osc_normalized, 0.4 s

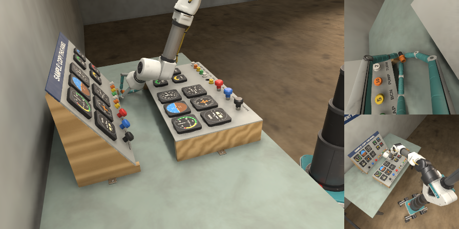R 95 -971 816, -39 -70 -60, 30 52 -80, 25, tips 0 -20 199, 16 8 199, -17 8 199. Base. Camera 1108 -332 1392, -79 -31 -53, -32 94 -8

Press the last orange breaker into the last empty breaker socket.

[0.000, 0.000, 0.000, 0.000, 0.000, 0.000, 0.79, 0.000, 0.032, 0.000, -0.029, -0.015, 0.003, 0.025, -0.015, 0.003, 0.000, 0.000, 0.000]
